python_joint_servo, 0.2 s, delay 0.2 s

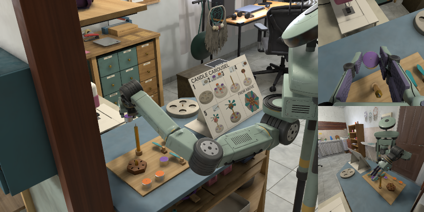R joints -57 93 67 88 71 73 23, 842 -4 185, 38 -57 -73, -83 -55 -1, 36. Torso joints 613. Base. Camera 271 1162 883, 31 -83 -46, -95 -31 -7
arm.servo_j([-0.992, 1.621, 1.173, 1.537, 1.238, 1.272, 0.409])
arm.gripper.move(0.036)
torso.move(0.613)
base.move(0.000, 0.000, 0.000)

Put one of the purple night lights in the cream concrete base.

arm.servo_j([-0.843, 1.603, 1.198, 1.572, 1.218, 1.255, 0.444])
arm.gripper.move(0.024)
